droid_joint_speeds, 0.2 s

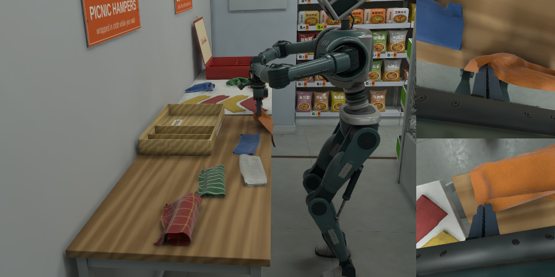R joints 79 36 -89 106 82 -88 -109, 420 -117 97, -3 0 -100, 1 100 0, 2. L joints 81 26 -92 102 82 -87 76, 419 64 96, -2 0 -100, 0 -100 0, 2. Torso joints 417. Base. Camera 362 2136 706, 14 -93 -34, -99 -13 -4

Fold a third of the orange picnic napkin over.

[-0.05, -0.16, -0.01, -0.47, -0.01, 0.05, -0.31, 0.99, -0.07, -0.15, 0.00, -0.52, 0.04, 0.03, -0.37, 1.00, 0.000, 0.000, 0.000, 0.00]
